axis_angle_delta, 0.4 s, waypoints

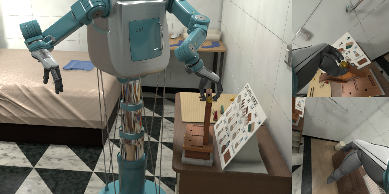R 189 -540 395, -1 1 -100, 100 -1 -1, 96, tips 15 -12 123, 21 106 124, 4 106 125. L 519 1 309, 2 3 -100, -62 -78 -3, 30, tips 15 -24 124, 24 -69 125, 6 -69 125. Base. Camera 1310 -1065 832, -69 62 -38, 66 75 1

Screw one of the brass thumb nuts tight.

right position: 0.0 0.0 -0.1; rotation: 0.24 0.33 0.91 0.2; thumb: 0.0 0.0 0.0; index: 0.0 0.0 0.0
left position: 0.0 0.2 0.0; rotation: -0.01 0.02 -1.00 1.2; gripper: 2.0; thumb: 0.0 -0.5 0.0; index: 0.0 0.6 0.0; middle: 0.0 0.6 0.0
base: 0.0 0.0 0.0
